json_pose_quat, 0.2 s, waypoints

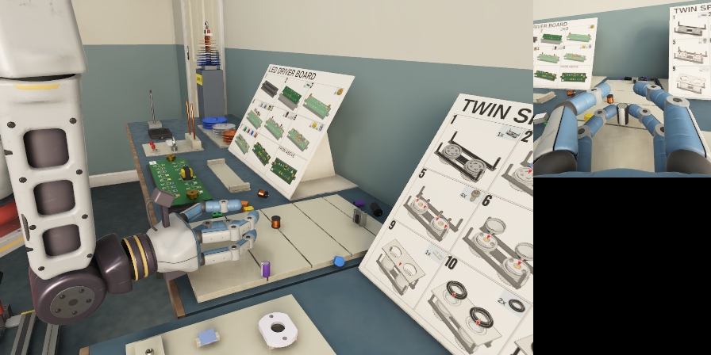R 408 -484 66, 82 -57 1, -57 -82 0, 31, tips 18 -23 146, 18 24 147, -18 15 147, -18 -15 146. Base. Camera -45 -692 339, 87 32 -37, 35 -94 0
{"arm": {"position": [0.408, -0.484, 0.066], "rotation": [0.212, 0.669, -0.211, 0.680], "gripper": 0.031, "thumb": [0.018, -0.023, 0.146], "index": [0.018, 0.024, 0.147], "middle": [-0.018, 0.015, 0.147], "ring": [-0.018, -0.015, 0.146]}, "base": [0.000, 0.000, 0.000]}

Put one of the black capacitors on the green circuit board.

{"arm": {"position": [0.408, -0.484, 0.065], "rotation": [0.211, 0.670, -0.210, 0.680], "thumb": [0.018, -0.023, 0.147], "index": [0.018, 0.023, 0.147], "middle": [-0.018, 0.005, 0.144], "ring": [-0.018, -0.004, 0.143]}}
